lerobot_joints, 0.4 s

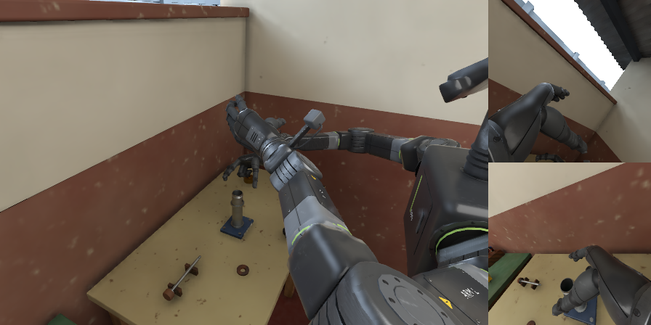R joints 69 50 -70 93 86 -30 55, 588 -124 200, 3 82 -57, 100 -4 0, 96, tips 15 -12 123, 24 104 125, 7 106 126, -10 40 66, -21 39 59. L joints 132 52 -116 126 -15 -34 -162, 467 32 519, 25 -97 -2, -90 -23 -38, 96, tips 15 12 123, 21 -106 124, 4 -106 125, -13 -107 122, -28 -104 102. Torso joints 294. Base. Camera 246 612 724, 35 -80 -49, -91 -41 2
{"right_j1.pos": 69.5, "right_j2.pos": 50.5, "right_j3.pos": -70.2, "right_j4.pos": 92.6, "right_j5.pos": 86.3, "right_j6.pos": -30.2, "right_j7.pos": 55.3, "right_grip.pos": 100, "right_thumb_x.pos": 14.9, "right_thumb_y.pos": -11.8, "right_thumb_z.pos": 123.1, "right_index_x.pos": 23.7, "right_index_y.pos": 103.8, "right_index_z.pos": 125.0, "right_middle_x.pos": 6.7, "right_middle_y.pos": 105.7, "right_middle_z.pos": 125.6, "right_ring_x.pos": -9.6, "right_ring_y.pos": 40.0, "right_ring_z.pos": 65.7, "right_little_x.pos": -21.0, "right_little_y.pos": 39.1, "right_little_z.pos": 59.3, "left_j1.pos": 132.1, "left_j2.pos": 51.6, "left_j3.pos": -116.3, "left_j4.pos": 126.0, "left_j5.pos": -15.1, "left_j6.pos": -33.6, "left_j7.pos": -161.8, "left_grip.pos": 100, "left_thumb_x.pos": 15.0, "left_thumb_y.pos": 12.0, "left_thumb_z.pos": 123.1, "left_index_x.pos": 21.1, "left_index_y.pos": -105.6, "left_index_z.pos": 124.2, "left_middle_x.pos": 4.0, "left_middle_y.pos": -106.2, "left_middle_z.pos": 125.3, "left_ring_x.pos": -12.5, "left_ring_y.pos": -106.9, "left_ring_z.pos": 121.5, "left_little_x.pos": -28.1, "left_little_y.pos": -104.4, "left_little_z.pos": 102.2, "t1.pos": 293.6, "forward.pos": 0.0, "left.pos": 0.0, "turn_left.pos": 0.0}

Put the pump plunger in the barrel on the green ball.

{"right_j1.pos": 72.5, "right_j2.pos": 39.3, "right_j3.pos": -71.9, "right_j4.pos": 90.3, "right_j5.pos": 70.1, "right_j6.pos": -33.5, "right_j7.pos": 71.7, "right_grip.pos": 73, "right_thumb_x.pos": 15.0, "right_thumb_y.pos": 7.0, "right_thumb_z.pos": 124.9, "right_index_x.pos": 23.6, "right_index_y.pos": 92.4, "right_index_z.pos": 125.4, "right_middle_x.pos": 6.6, "right_middle_y.pos": 87.9, "right_middle_z.pos": 125.6, "right_ring_x.pos": -9.7, "right_ring_y.pos": 39.9, "right_ring_z.pos": 65.7, "right_little_x.pos": -21.6, "right_little_y.pos": 38.8, "right_little_z.pos": 59.2, "left_j1.pos": 132.1, "left_j2.pos": 51.6, "left_j3.pos": -116.2, "left_j4.pos": 126.0, "left_j5.pos": -15.1, "left_j6.pos": -33.6, "left_j7.pos": -161.8, "left_grip.pos": 100, "left_thumb_x.pos": 15.0, "left_thumb_y.pos": 12.0, "left_thumb_z.pos": 123.1, "left_index_x.pos": 21.1, "left_index_y.pos": -105.6, "left_index_z.pos": 124.2, "left_middle_x.pos": 4.0, "left_middle_y.pos": -106.2, "left_middle_z.pos": 125.3, "left_ring_x.pos": -12.5, "left_ring_y.pos": -106.9, "left_ring_z.pos": 121.5, "left_little_x.pos": -28.1, "left_little_y.pos": -104.4, "left_little_z.pos": 102.2, "t1.pos": 293.6, "forward.pos": 0.1, "left.pos": 0.2, "turn_left.pos": 0.0}
